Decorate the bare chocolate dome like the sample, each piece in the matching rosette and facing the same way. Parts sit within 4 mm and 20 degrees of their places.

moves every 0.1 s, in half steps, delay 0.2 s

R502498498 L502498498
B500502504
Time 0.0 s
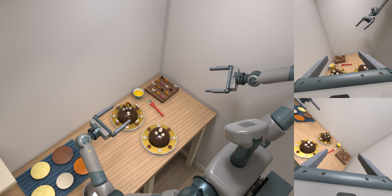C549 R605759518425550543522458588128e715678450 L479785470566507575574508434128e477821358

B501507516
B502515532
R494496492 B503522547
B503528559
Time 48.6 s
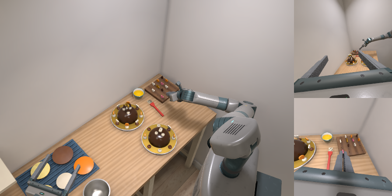C549 R555829552463566566587500549005e659779477 L426752377527507596596508473128e473787275

R457486348496514498500e437576473
R457488348496516498500e422584470
R457488348496516498500e410588464
R457490348498516500500e400592459
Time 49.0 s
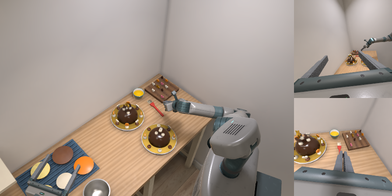C549 R548827529469567567591500542005e653790472 L426752377527507596596508473128e473787275

R457490348496514500500e390592451
R457494350498514500500e383592442
R459496354496514498500e381586434
R464500370e393572435
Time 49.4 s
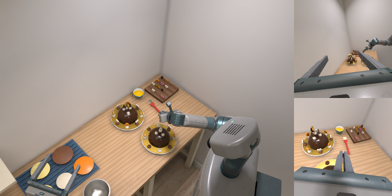C549 R542826506475568569594500534005e640804466 L426752377527507596596508473128e473787275

R469504389498508500500e413558438
R478510419e441544445
R485512447e466532452
R495510470e482520465
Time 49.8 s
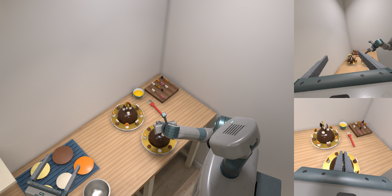C549 R536826485480569569596500528005e624816456 L426752377527507596596508473128e473787275

hold
hold
hold
hold
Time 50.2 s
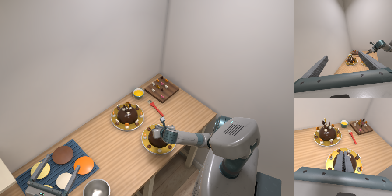C549 R534827478481569570596500527005e620820450 L426752377527507596596508473128e473787275

hold
hold
R502500502
hold
R504500502
R504500502
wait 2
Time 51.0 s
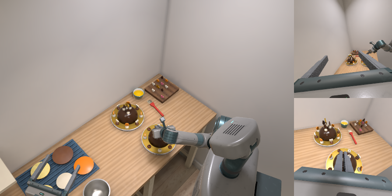C549 R534828478480569570596500527005e620820450 L426752377527507596596508473128e473787275

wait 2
R502504500e498504490
R502508500e499508480
R502512500e501512470
R502514500e502514468
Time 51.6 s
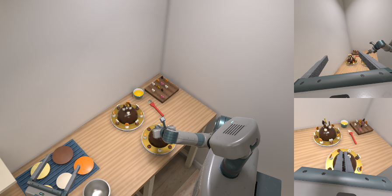C549 R534828478480569570596500527005e620820450 L426752377527507596596508473128e473787275

R502514498e503510472
R502514500e503506482
R502514500500500500500e504502490
R502516500
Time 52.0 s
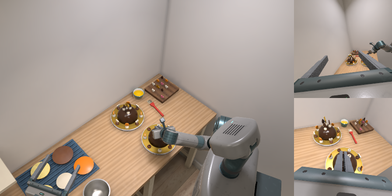C549 R534830478481569569596500527005e621822445 L426752377527507596596508473128e473787275

R502512498
R502508498
hold
hold
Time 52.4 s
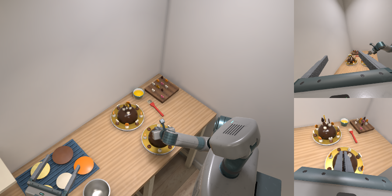C549 R534832479481569569596500527005e623822444 L426752377527507596596508473128e473787275

hold
hold
R502498500500500500509
hold
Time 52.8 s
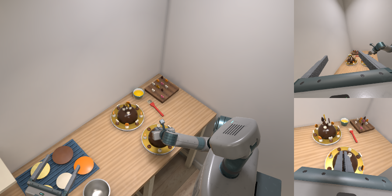C549 R534833478481569569596500527005e623822444 L426752377527507596596508473128e473787275

hold
hold
R502494500
R500480502e486502501
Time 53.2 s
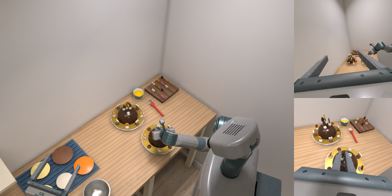C549 R534833478481569569596500527014e623822444 L426752377527507596596508473128e473787275

R500462508e475508489
R501442516500498500500e461516476
R506434534500498500508e461516476
R513442567502494500500e486500505
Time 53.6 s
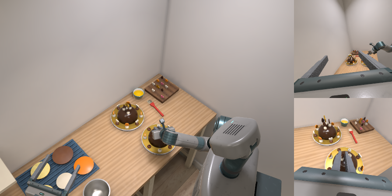C549 R533831479481569569596500527014e622822443 L426752377527507596596508473128e473787275

R523460599502492500500e524480539
R532484627502488502500e563462561
R539500642502488502500e587450568
R541512648504486502500e597444563
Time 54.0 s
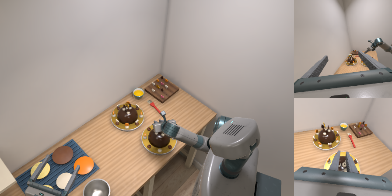C549 R534823485479570569596500529022e619823443 L426752377527507596596508473128e473787275

R541520648504486502500e595440558
R541524646504484502500e591440552
R541528646504484502500e580440548
R541530646504484502500e570440547
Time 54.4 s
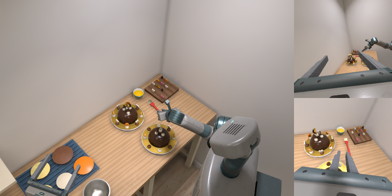C549 R539823506475569568594500535022e633815453 L426752377527507596596508473128e474787275

R541532646504486502500e560440545
R541532646504486504500e548440546
R541534644504486504500e538442548
R541536644504484502500e529442553
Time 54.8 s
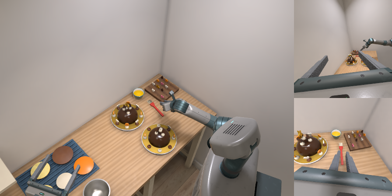C549 R545828529469568567590499543022e645806460 L426752377527507596596508473128e473787275

R539538644502484502500e519442557
R539538644502484502500e507438562
R539540642502486502500e501428572
R539540640504486502500e496406588
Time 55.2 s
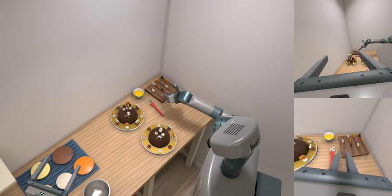C549 R550833551463566565587500550022e650797468 L426752377527507596596508473128e473787275

R536540634504488502500e487390599
R532538619504490502500e475392595
R527532599e464408582
R519526571e463434562
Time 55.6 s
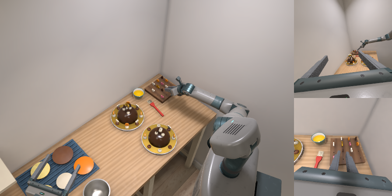C549 R556841576456565562582500558022e650784480 L426752377527507596596508473128e473787275

R514518545
R509510524
hold
hold
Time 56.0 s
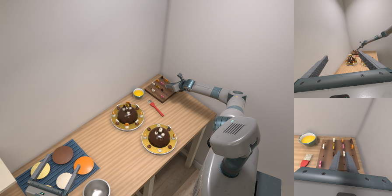C549 R558845589454564561580501560022e646772491 L426752377527507596596508473128e473787275

hold
hold
hold
hold
R500496496
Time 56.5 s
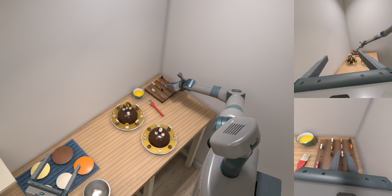C549 R559847591454564561580500560022e645771492 L426752377527507596596508473128e473787275

R500494494
hold
R500494494
hold
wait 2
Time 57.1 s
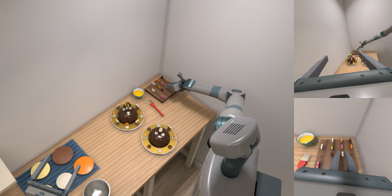C549 R559846591454564561580500560022e645771492 L426752377527507596596508473128e473787275

R496512504
R491528512e463504514
R485540519e449504520
R483542521500500500494e445506521
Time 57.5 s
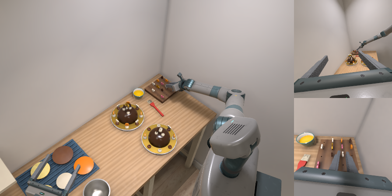C549 R559847591454564561580500560022e645771492 L426752377527507596596508473128e473787275

R487534517e453506516
R492524510e465504512
hold
R500504500
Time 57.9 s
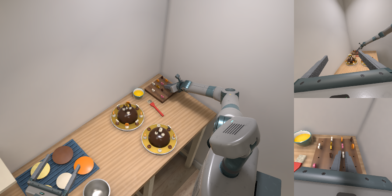C549 R556854594454564561580500560016e637772494 L426752377527507596596508473128e473787275

hold
R502498498500500500490
hold
hold
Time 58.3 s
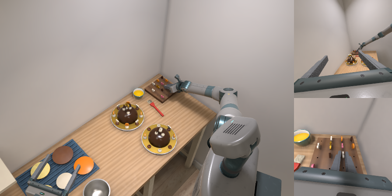C549 R556855595454564561580500560014e635772495 L426752377527507596596508473128e474787275

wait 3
R500482496
R500464496
R500438496
R500418492
